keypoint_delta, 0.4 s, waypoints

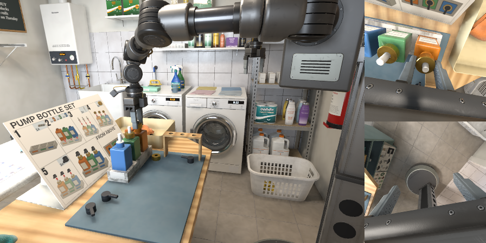R 393 122 1226, 1 100 0, 86 0 51, 110. L -188 293 847, 2 100 -1, 27 0 96, 36. Base. Camera 453, 0 32 95, 100 1 0

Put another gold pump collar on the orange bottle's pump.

R500500500 L501510500496499487503499512 B500500500
